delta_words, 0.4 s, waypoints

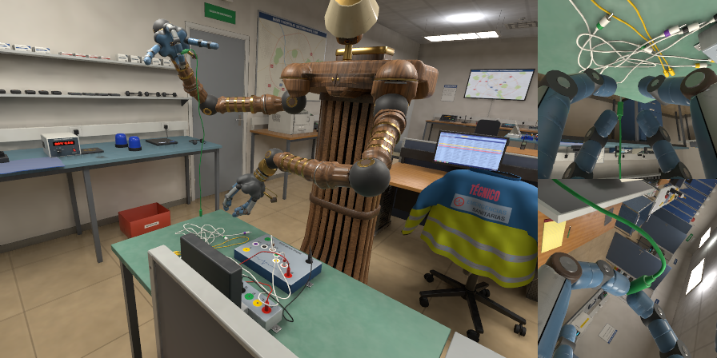R -315 -106 1063, 48 39 -79, -7 -88 -48, 4, tips 0 -10 162, 129 0 171, 0 13 163, -115 0 177. L -128 483 1080, -59 81 5, 51 42 -76, 40, tips 0 30 179, 30 0 179, 0 -30 179, -30 0 179. Base. Camera 661, 2 30 95, 100 -5 0

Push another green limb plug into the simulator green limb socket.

R left 1 away 1 tipaway 0 close 4t500516487i500500500m499476479r500500500 L left 53 down 28 away 56 ccw 21 open 1t500501500i501500500m500499500r499500500 B500500500
